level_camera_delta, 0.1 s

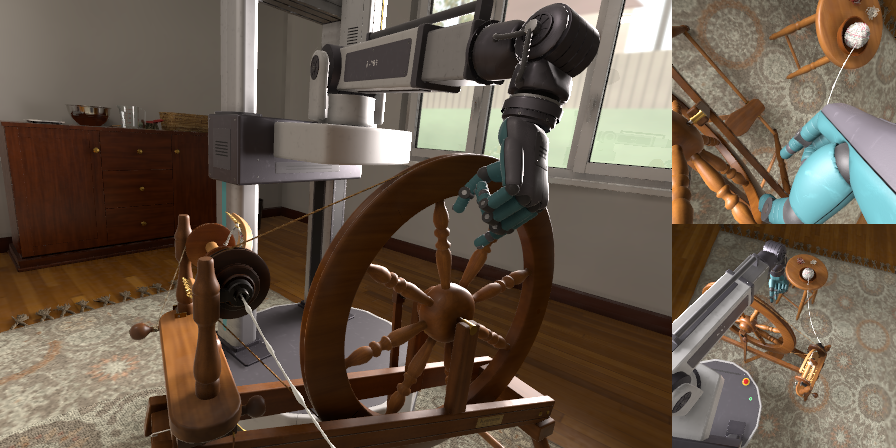R 191 101 485, -54 74 41, 33 63 -70, 24, tips 15 18 122, 15 77 123, 7 37 87, -9 31 78, -18 32 70. Camera 887, 2 23 97, 100 -7 0

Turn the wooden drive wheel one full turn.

R521444509495501524500t500500500i500500500m500500500r500500500l500500500
